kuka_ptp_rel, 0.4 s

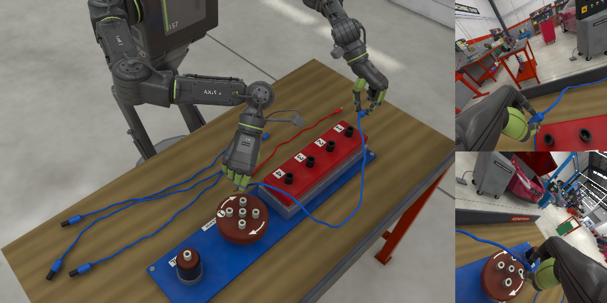R joints 90 24 -94 70 49 -101 100, 627 -241 203, 1 -15 -99, 53 -84 13, 4, tips 16 33 124, 16 59 126, 7 45 63, -10 43 56, -22 42 51. L joints 76 39 -71 82 47 -62 66, 670 198 213, 19 -23 -95, -96 -26 -13, 7, tips 16 -28 124, 16 -55 125, 7 -44 69, -10 -41 61, -22 -40 55. Torso joints 441. Base. Camera 1037 -662 1004, -49 44 -76, 67 75 0

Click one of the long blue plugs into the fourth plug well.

R: PTP_REL {A1 0.04, A2 0.09, A3 0.02, A4 0.25, A5 0.00, A6 -0.12, A7 0.11}
R: GRIP(0.0)
L: PTP_REL {A1 0.00, A2 0.12, A3 0.02, A4 0.23, A5 -0.03, A6 -0.06, A7 0.09}
L: GRIP(0.0)
